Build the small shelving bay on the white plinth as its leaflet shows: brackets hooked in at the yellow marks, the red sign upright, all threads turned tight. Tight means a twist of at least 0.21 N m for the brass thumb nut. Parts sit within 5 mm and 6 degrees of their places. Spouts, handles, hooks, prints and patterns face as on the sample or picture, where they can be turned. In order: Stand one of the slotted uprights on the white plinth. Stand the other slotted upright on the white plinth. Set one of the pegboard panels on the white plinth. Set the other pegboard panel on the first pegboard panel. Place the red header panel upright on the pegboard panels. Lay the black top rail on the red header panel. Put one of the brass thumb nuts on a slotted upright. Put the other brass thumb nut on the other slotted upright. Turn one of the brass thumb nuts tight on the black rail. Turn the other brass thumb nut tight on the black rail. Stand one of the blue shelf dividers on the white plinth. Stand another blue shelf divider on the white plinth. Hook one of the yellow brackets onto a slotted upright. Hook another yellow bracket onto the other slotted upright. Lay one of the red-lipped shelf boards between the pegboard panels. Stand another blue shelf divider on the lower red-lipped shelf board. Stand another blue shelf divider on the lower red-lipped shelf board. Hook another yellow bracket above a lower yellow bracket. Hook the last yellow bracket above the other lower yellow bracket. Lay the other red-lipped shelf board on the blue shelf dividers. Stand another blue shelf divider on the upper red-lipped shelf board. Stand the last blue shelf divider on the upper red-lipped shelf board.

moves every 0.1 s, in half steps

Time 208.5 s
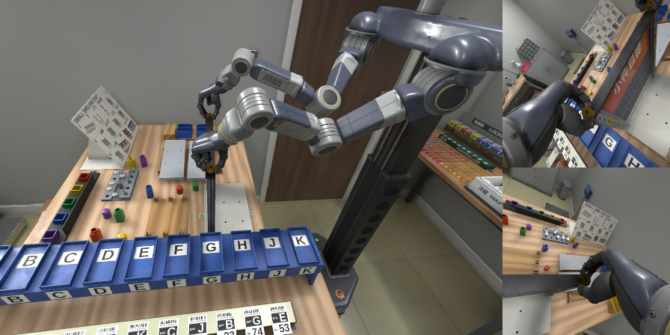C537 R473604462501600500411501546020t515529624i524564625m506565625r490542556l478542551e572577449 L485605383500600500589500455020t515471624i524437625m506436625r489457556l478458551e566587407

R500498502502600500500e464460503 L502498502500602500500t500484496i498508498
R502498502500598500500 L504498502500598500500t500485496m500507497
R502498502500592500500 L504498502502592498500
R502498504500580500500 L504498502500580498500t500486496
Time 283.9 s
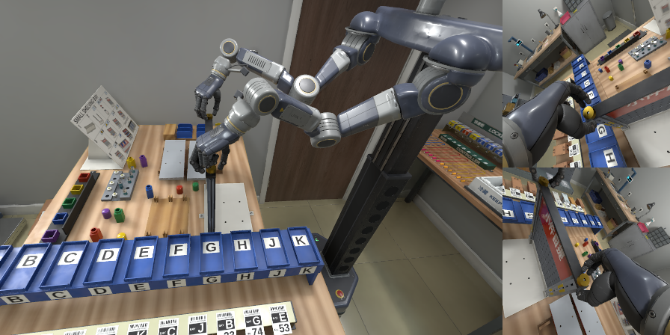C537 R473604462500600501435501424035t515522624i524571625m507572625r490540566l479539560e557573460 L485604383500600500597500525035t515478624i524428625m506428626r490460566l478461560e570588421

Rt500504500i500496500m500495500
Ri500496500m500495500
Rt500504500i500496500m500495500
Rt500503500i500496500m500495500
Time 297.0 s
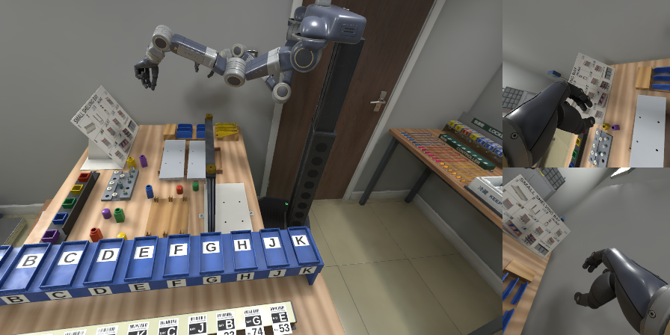C537 R446608592458586527410458495053t515513624i524581625m506581625r490540566l478539559e552610552 L401604515495599490581499442018t515470625i524436625m506436626r490460566l479461559e494578513

R504548499e503544504 L504548501e500544498
R504542499e498540500 L504540501e498540498
R504538499e496538499 L502536500e498538498
R502540502e496538499 L502538500e498538498
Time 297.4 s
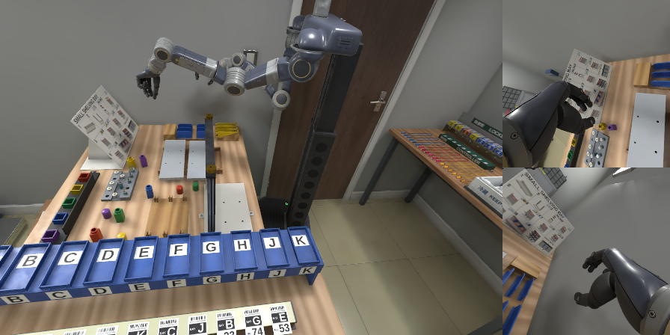C537 R446618592458586527410458494053t515513624i524581625m506581625r490540566l478539559e553620553 L401614515494599490581499442018t515470625i524436625m506436626r490460566l479461559e494588513

R502540502e496538499 L502540500e498538498
R502540500e496540499 L504540499e498538498
R502538500e496540499 L504540501e498540498
R502538500e496540499 L502538502e498538498
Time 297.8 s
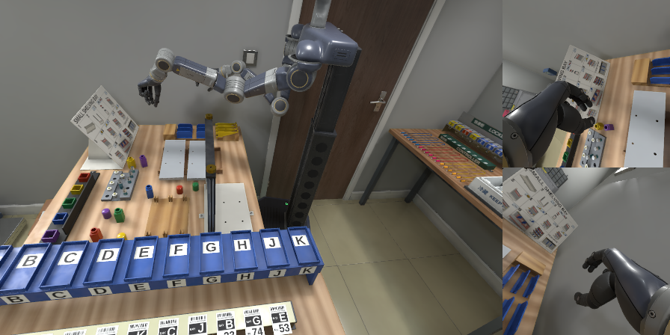C537 R446627592458586527410458495053t515513624i524581625m506581625r490540566l478539559e553629553 L401623515495599490581499442018t515470625i524436625m506436626r490460566l479461559e494597513

R504538499e496540499 L502538500e498538498
R504542499e498540498 L502540500e497540496
R502540502e496540499 L504538499e497540496
R502538502e494540499 L504536499e498538498
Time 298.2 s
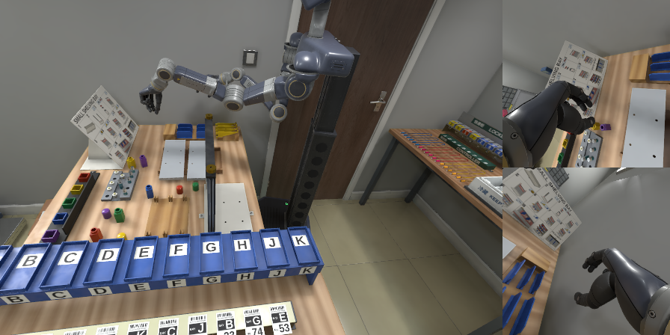C537 R446636592458586527410458495053t515513624i524581625m506581625r490540566l478539559e553638553 L401632515494599490581499442018t515470625i524436625m506436626r490460566l479461559e494606513

R502532500e491536495 L502530502e496534499
R502520500e491526493 L502520502e496524499
R502508502e493512497 L504508499
hold
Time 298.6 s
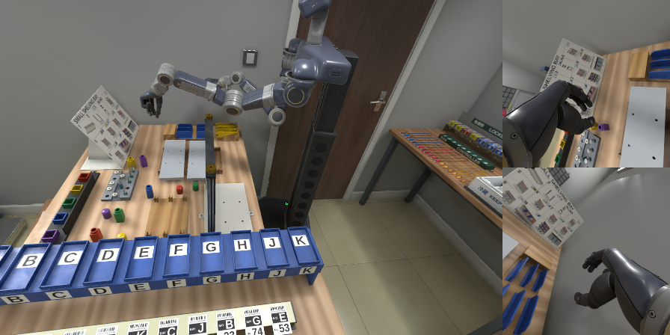C537 R446640592458586527410458495053t515513624i524581625m506581625r490540566l478539559e552644552 L401636515494599490581499442018t515470625i524436625m506436626r490460566l479461559e494612513

R504500499
hold
hold
E501501
E516506
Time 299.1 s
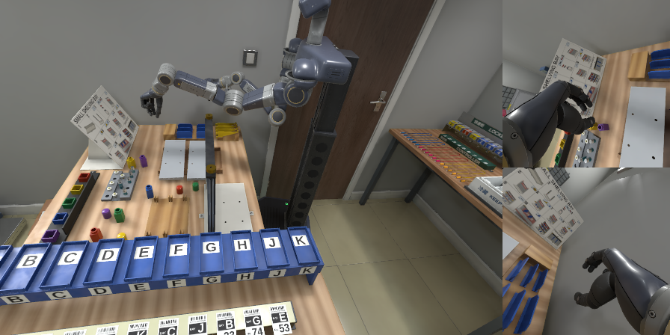C537 R446640592458586527410458495053t515513624i524581625m506581625r490540566l478539559e552644552 L401636515494599490581499442018t515470625i524436625m506436626r490460566l479461559e494612513

E545518
E578531
E604541
E614545
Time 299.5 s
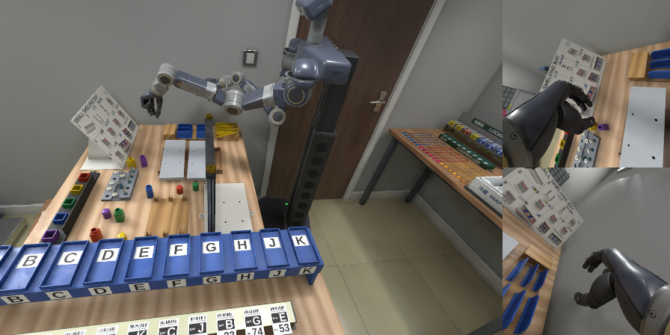C537 R446640592458586527410458495053t515513624i524581625m506581625r490540566l478539559e552644552 L401636515494599490581499442018t515470625i524436625m506436626r490460566l479461559e494612513

E605542
E578531
hold
hold
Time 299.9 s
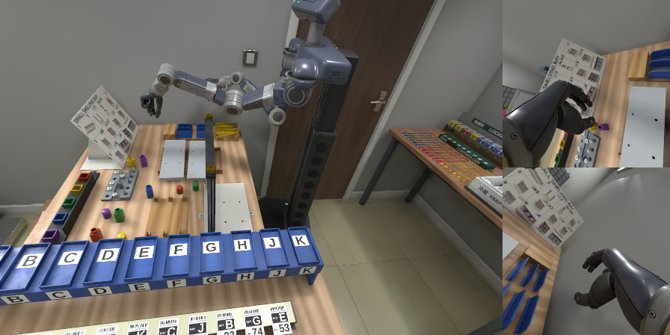C537 R446640592458586527410458495053t515513624i524581625m506581625r490540566l478539559e552644552 L401636515494599490581499442018t515470625i524436625m506436626r490460566l479461559e494612513

hold
hold
hold
hold
hold
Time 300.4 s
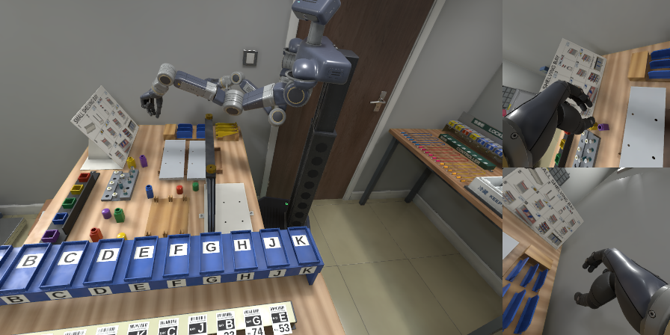C537 R446640592458586527410458495053t515513624i524581625m506581625r490540566l478539559e552644552 L401636515494599490581499442018t515470625i524436625m506436626r490460566l479461559e494612513

L509510512499506502500
L516524528499514502500
L521540547500522504500
L526550563500526504500
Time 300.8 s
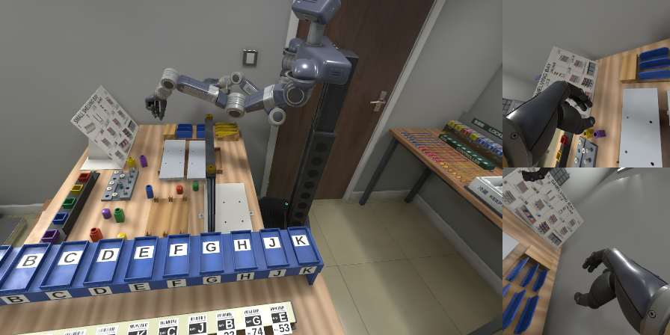C537 R446640592458586527410458495053t515513624i524581625m506581625r490540566l478539559e552644552 L404643522491599490574500432018t515470625i524436625m506436626r490460566l479461559e496616515

L528554576499530506500
L528552580498534508500
L528552583498534508500
L528554583496532507500
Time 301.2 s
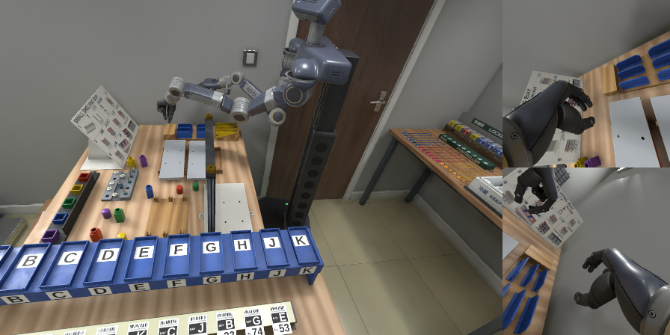C537 R446640592458586527410458495053t515513624i524581625m506581625r490540566l478539559e552644552 L409655540484598491555502416018t515470625i524436625m506436626r490460566l479461559e503623519

L529554581495532509500
L530554580497532510500e520514518
L531556578497532510500e518510517
L532558576497532510500e515508513
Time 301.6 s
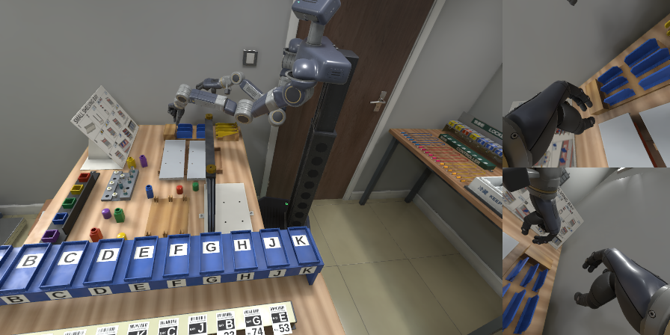C537 R446640592458586527410458495053t515513624i524581625m506581625r490540566l478539559e552644552 L415667558475597493533501405018t515470625i524436625m506436626r490460566l479461559e508626523

L532556569495530509500
L529552558496524507500
L520540537499516506500
L512530519501508503500
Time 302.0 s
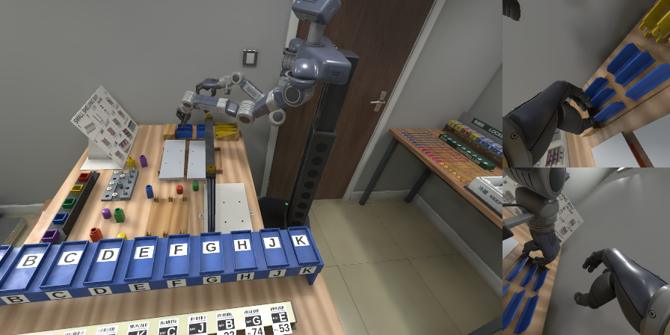C537 R446640592458586527410458495053t515513624i524581625m506581625r490540566l478539559e552644552 L419678569470595495517500402018t515470625i524436625m506436626r490460566l479461559e510628525

L506516506499504502500
hold
hold
hold
L502514497
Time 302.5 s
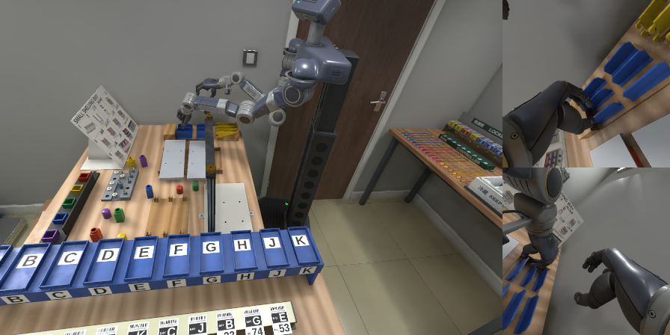C537 R446640592458586527410458495053t515513624i524581625m506581625r490540566l478539559e552644552 L420679569469595495516500401018t515470625i524436625m506436626r490460566l479461559e510628524

L503530495503502499500
L503534495
L501530494
L504526498
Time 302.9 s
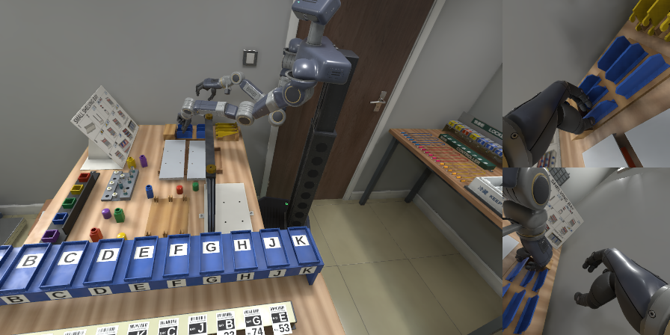C537 R446640592458586527410458495053t515513624i524581625m506581625r490540566l478539559e552644552 L420686568470595496515501401018t515470625i524436625m506436626r490460566l479461559e509628523

L504524500
L503514499
hold
hold
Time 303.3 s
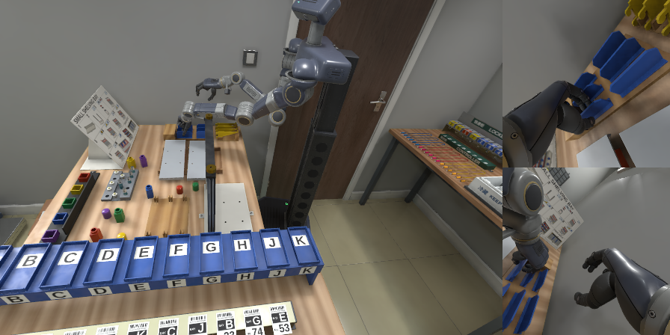C537 R446640592458586527410458495053t515513624i524581625m506581625r490540566l478539559e552644552 L420689568470595496515501401018t515470625i524436625m506436626r490460566l479461559e509628522

hold
Lt500493500i500505500m500506500
hold
Lt500493500i500506500m500506500
Lt500493499i500506499m500506499
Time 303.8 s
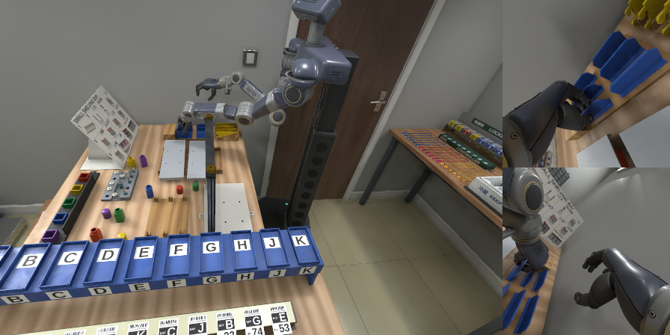C537 R446640592458586527410458495053t515513624i524581625m506581625r490540566l478539559e552644552 L420689568470595496515501401005t515463625i524442626m506443626r490460566l479461559e509628522

Lt500494500i500506500m500506500
Lt500495500i500505500m500506500
L502498501t501494498i499502499m500503498
Lt502483493i498506497m499507495r500500497l500500498
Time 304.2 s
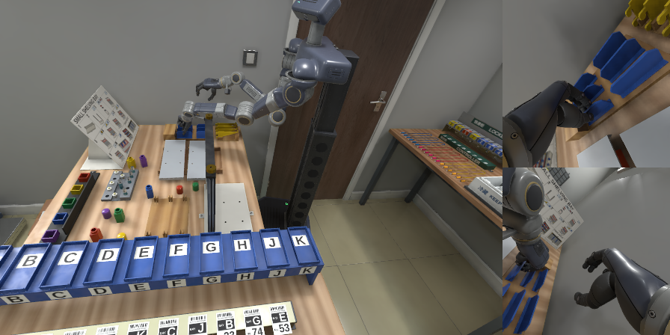C537 R446640592458586527410458495053t515513624i524581625m506581625r490540566l478539559e552644552 L420689568470595496515501401001t515461625i524445626m507446626r490460566l479461559e509628522

L502500501t504472487i497510495m499511493l501500497
Lt504471486i497513494m499513492r500500497
Li497514494m499514492r500500497l501499497
Lr500500497
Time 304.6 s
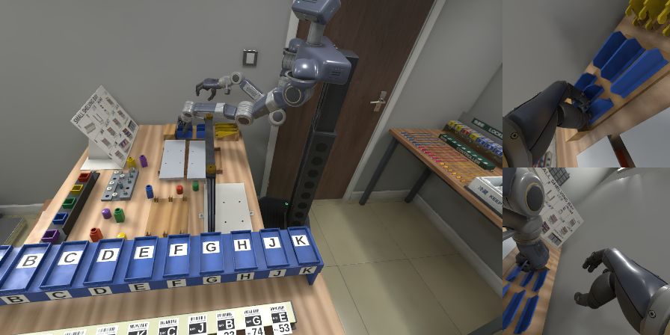C537 R446640592458586527410458495053t515513624i524581625m506581625r490540566l478539559e552644552 L420690569470595496515501401000t516459624i524446625m509446625r490460562l479460556e509628522

Lr500500497l500499498
Lm496512494l502502501
hold
hold
Ll501502502
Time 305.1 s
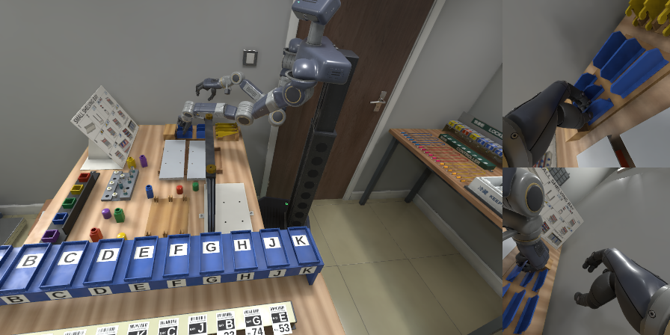C537 R446640592458586527410458495053t515513624i524581625m506581625r490540566l478539559e552644552 L420690569470595496515501401000t515458624i524445625m508445625r491460560l480462556e509628522

Ll501502502
Lt503473487l501501503
hold
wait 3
L503484499
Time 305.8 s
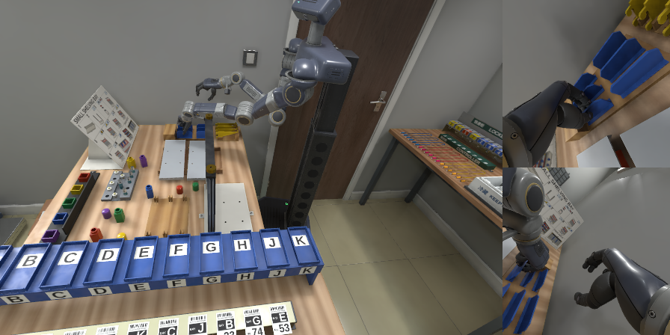C537 R446640592458586527410458495053t515513624i524581625m506581625r490540566l478539559e552644552 L420689569470595496515501401000t515458624i524445625m508445625r491460560l481464559e509628522

L503468499
L507450495
L515440486502498501500
L539452465
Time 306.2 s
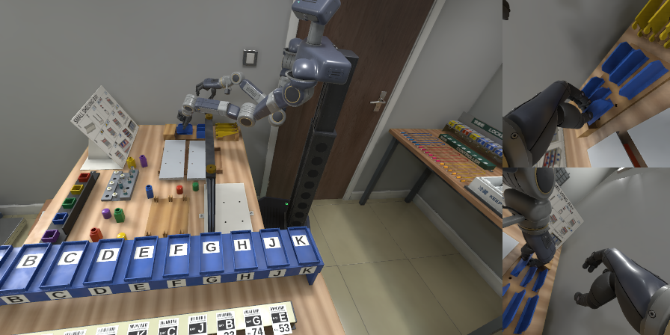C537 R446640592458586527410458495053t515513624i524581625m506581625r490540566l478539559e552644552 L422678566469595497516502401000t515458624i524445625m508445625r491460560l481464559e512630523

L562474441502498501500
L576484428503496502500e574564483
L578486425502496504500
L579488423501496503500
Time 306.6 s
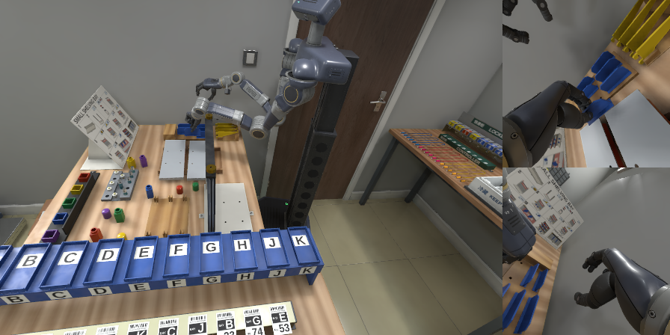C537 R446640592458586527410458495053t515513624i524581625m506581625r490540566l478539559e552644552 L437675551466594497518504402000t515458624i524445625m508445625r491460560l481464559e528644520

L579490423502496501500
L578492425502498501500
L578492425502498501500
L577492422502498501500
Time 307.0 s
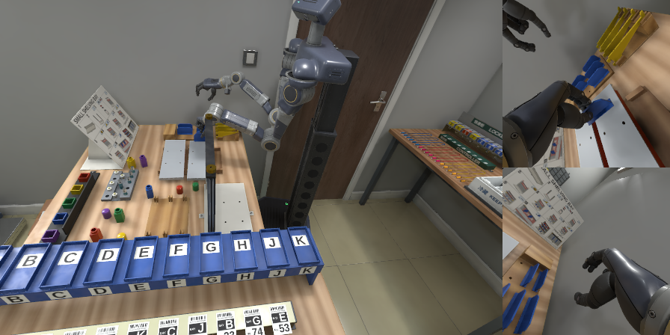C537 R446640592458586527410458495053t515513624i524581625m506581625r490540566l478539559e552644552 L454672535465594498520506402000t515458624i524445625m508445625r491460560l481464559e542653509

L577492422502498501500
L577494422502498501500
L575496421502498501500
L573496417502498501500
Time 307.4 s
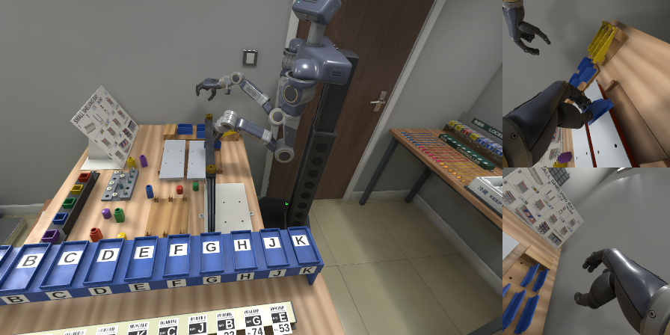C537 R446640592458586527410458495053t515513624i524581625m506581625r490540566l478539559e552644552 L470671518463593499521508403000t515458624i524445625m508445625r491460560l481464559e558658494

L571498416502498501500
L569500417
L567500416e569484445
L562502413
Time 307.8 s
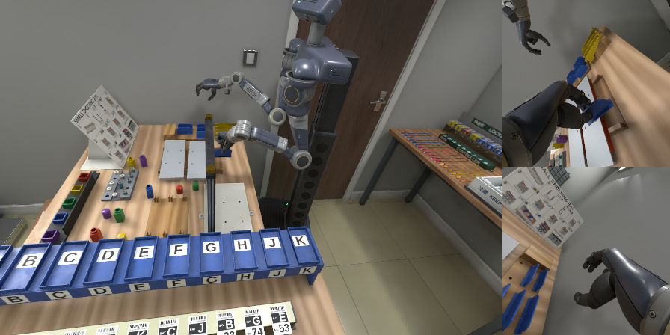C537 R446640592458586527410458495053t515513624i524581625m506581625r490540566l478539559e552644552 L485671499462593500522509403000t515458624i524445625m508445625r491460560l481464559e574656480

L558502411
L553504408500502500500
L549508406
L544510403499502497500e502500501
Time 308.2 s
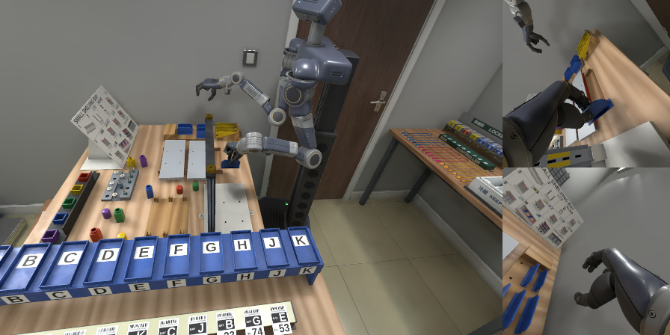C537 R446640592458586527410458495053t515513624i524581625m506581625r490540566l478539559e552644552 L496672479462593500521509403000t515458624i524445625m508445625r491460560l481464559e583653477

L540510403e496500484
L534512402499502497500e512484442
L528514399498504496500e522468413
L521512395498504496500e512466415
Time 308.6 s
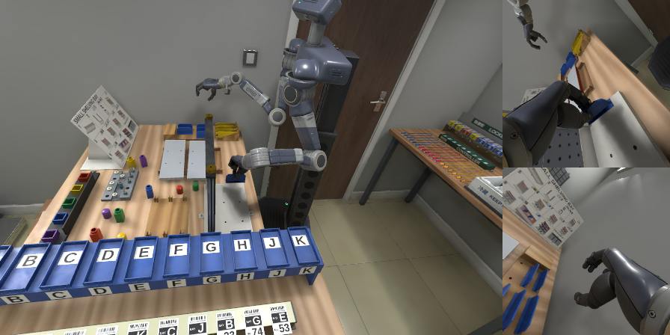C537 R446640592458586527410458494053t515513624i524581625m506581625r490540566l478539559e551644552 L503675456464593501519508402000t515458624i524445625m508445625r491460560l481464559e585649466

L517512394498502496500
L513514397498504496500
L508514398
L504514396497504498500
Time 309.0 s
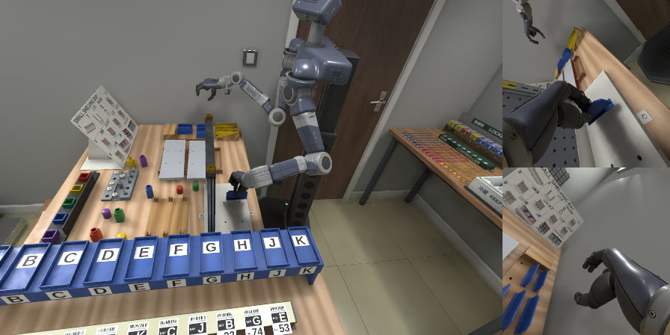C537 R446640592458586527410458494053t515513624i524581625m506581625r490540566l478539559e551644552 L505678433467594501516507402000t515458624i524445625m508445625r491460560l481464559e584642450

L503514398497504498500
L502512409498504496500
L498512423
L497514450497502498500
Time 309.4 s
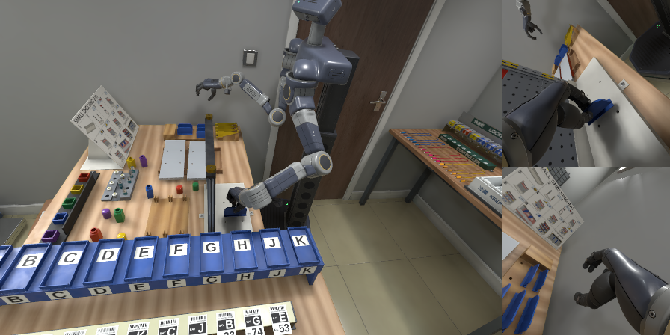C537 R446640592458586527410458494053t515513624i524581625m506581625r490540566l478539559e551644552 L504681414469595501514506401000t515458624i524445625m508445625r491460560l481464559e578633436

L496518475
L500512493
hold
hold
